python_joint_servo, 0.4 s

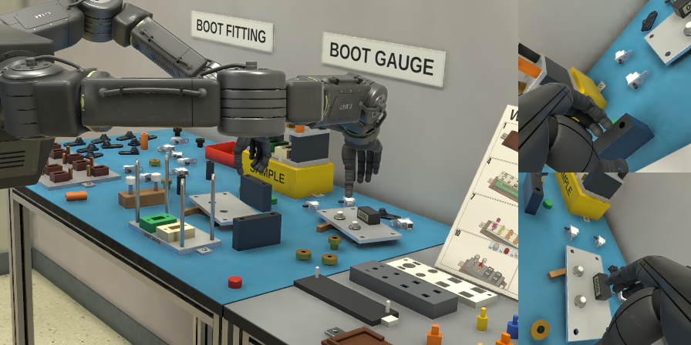R joints 97 49 -103 75 111 -48 -25, 632 -251 124, 0 1 -100, 72 69 1, 81, tips 13 -10 103, 18 89 104, 3 90 105, -11 90 102, -24 88 86. L joints 107 13 -121 90 67 -61 87, 593 21 92, 0 8 -100, -100 -1 0, 34, tips 13 -17 104, 18 -63 105, 3 -64 105, -10 -65 102, -24 -66 92. Torso joints 652. Base. Camera -338 -1383 549, 54 80 -27, 83 -55 4
right.servo_j([1.690, 0.858, -1.799, 1.311, 1.946, -0.846, -0.440])
right.gripper.move(0.081)
right.move_thumb(0.013, -0.010, 0.103)
right.move_index(0.018, 0.089, 0.104)
right.move_middle(0.003, 0.090, 0.105)
right.move_ring(-0.011, 0.090, 0.102)
right.move_little(-0.024, 0.088, 0.086)
left.servo_j([1.872, 0.228, -2.110, 1.563, 1.169, -1.059, 1.513])
left.gripper.move(0.034)
left.move_thumb(0.013, -0.017, 0.104)
left.move_index(0.018, -0.063, 0.105)
left.move_middle(0.003, -0.064, 0.105)
left.move_ring(-0.010, -0.065, 0.102)
left.move_little(-0.024, -0.066, 0.092)
torso.move(0.652)
base.move(0.000, 0.000, 0.000)

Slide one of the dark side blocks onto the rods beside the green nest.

right.servo_j([1.691, 0.859, -1.799, 1.312, 1.946, -0.847, -0.440])
left.servo_j([1.825, 0.228, -2.112, 1.427, 1.178, -1.006, 1.397])
left.gripper.move(0.036)
left.move_thumb(0.013, -0.016, 0.104)
left.move_index(0.018, -0.064, 0.105)
left.move_middle(0.003, -0.063, 0.105)
left.move_little(-0.023, -0.066, 0.092)
